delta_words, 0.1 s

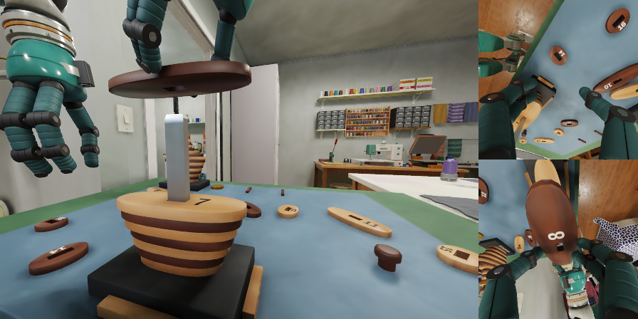R -70 -83 188, -52 84 13, -38 -10 -92, 47, tips 0 -32 145, 12 36 146, -12 28 146. L -234 20 227, 16 99 2, -33 3 94, 65, tips 0 42 146, 12 -40 146, -12 -40 147. Base. Head 0 5. Camera 1034, 0 9 100, 100 0 0

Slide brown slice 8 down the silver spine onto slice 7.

R down 22 ccw 1 close 15t500506499i500491499m500500500 L right 0 tipaway 0 open 1t500501500i500500500m500500500 B500500500 E500501
